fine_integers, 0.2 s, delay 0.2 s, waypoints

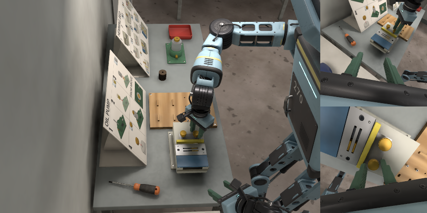R 450 -36 99, 0 1 -100, 63 -78 -1, 33. L 428 280 219, 37 -73 -58, -89 -46 0, 50. Base. Camera 667 791 1193, -5 -66 -75, -100 5 3
45002,-3605,9924,-29525,-10443,-24,3309,42839,28014,21867,20768,-12605,10733,5027,0,0,0

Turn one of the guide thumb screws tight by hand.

45006,-3598,9871,-29526,-10443,-29,3309,42858,28029,21890,20769,-12606,10733,5027,0,-49,-4
